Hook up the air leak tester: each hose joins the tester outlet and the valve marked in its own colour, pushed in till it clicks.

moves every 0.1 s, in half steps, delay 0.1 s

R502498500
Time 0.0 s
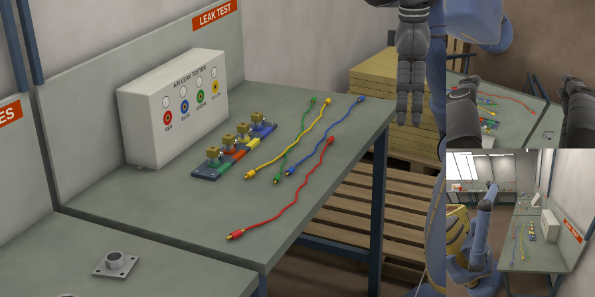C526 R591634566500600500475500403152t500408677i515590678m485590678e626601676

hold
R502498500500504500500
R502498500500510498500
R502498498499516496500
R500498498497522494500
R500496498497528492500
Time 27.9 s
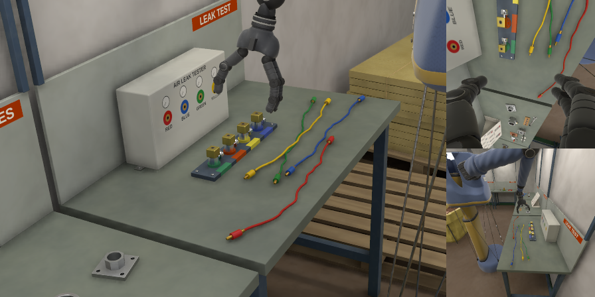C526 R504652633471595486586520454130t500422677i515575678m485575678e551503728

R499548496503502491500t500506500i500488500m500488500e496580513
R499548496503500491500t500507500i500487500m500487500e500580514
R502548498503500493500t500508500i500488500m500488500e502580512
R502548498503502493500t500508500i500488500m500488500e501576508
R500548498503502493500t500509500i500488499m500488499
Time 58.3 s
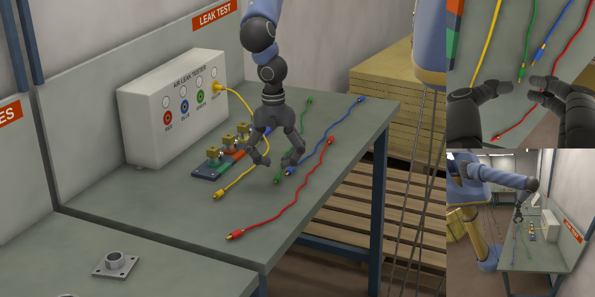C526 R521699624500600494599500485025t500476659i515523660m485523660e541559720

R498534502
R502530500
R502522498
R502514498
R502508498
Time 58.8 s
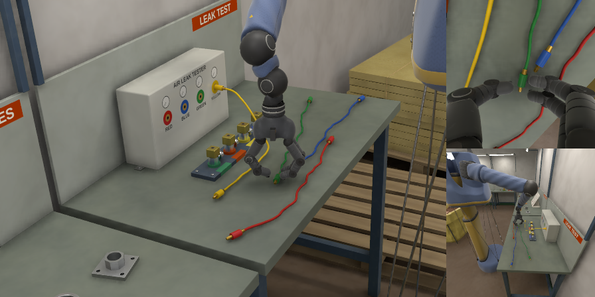C526 R521708625499600494599500484025t500476659i515523660m485523660e542565720

Re500498502
R498498498
R492496499
R488498502
R487500504
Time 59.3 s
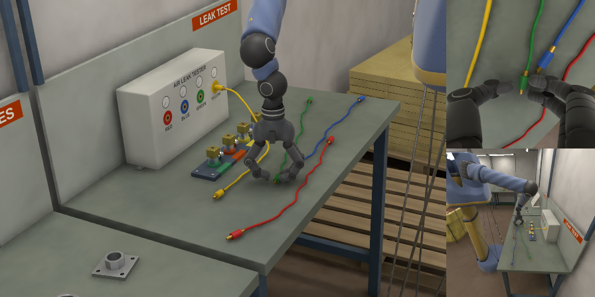C526 R520709625499600494599500484025t500476659i515523660m485523660e541566719

R487502506
R488502510
R490504512
R490504512
R490504510
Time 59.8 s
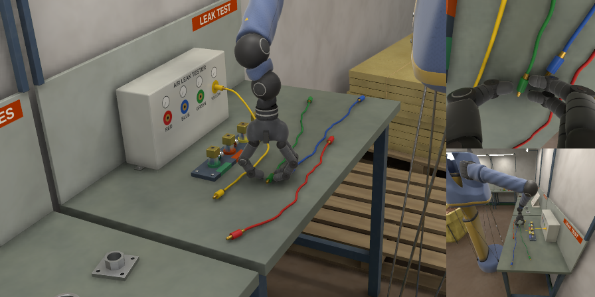C526 R516710628499600494599500484025t500476659i515523660m485523660e542565720

R490504510
R490502510
R490500510
R493498505
hold
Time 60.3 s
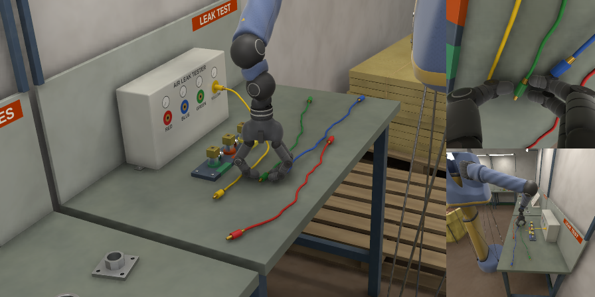C526 R513711631499600494599500484025t500476659i515523660m485523660e543565721

R502500498
R502504498i500499500
R502506498
hold
hold
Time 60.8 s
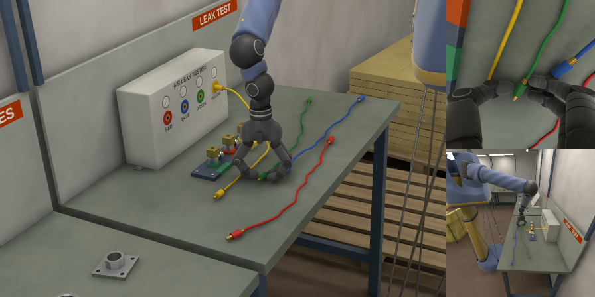C526 R512712631499600494599500484024t500476659i515523659m485523660e543565721

R502498500i500500501
R503496504t500504500i500497501m500496500
R501498506t500505500i500496501m500495500
R503500504i500495500
R502500502t500503500i500495500m500495500
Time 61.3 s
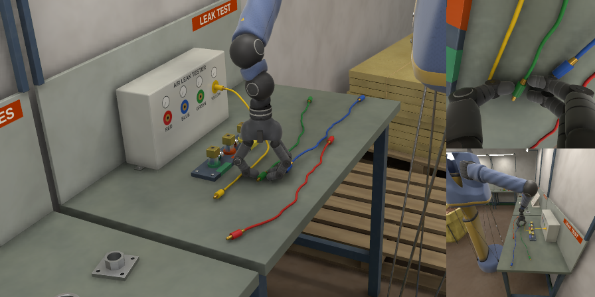C526 R512712632499600494599500484019t500479659i515521660m485520660e544565722

Rt500498500i500495500m500495500
Ri500500501m500495500
R502498498m500495500
Rm500495500
Rm500495500
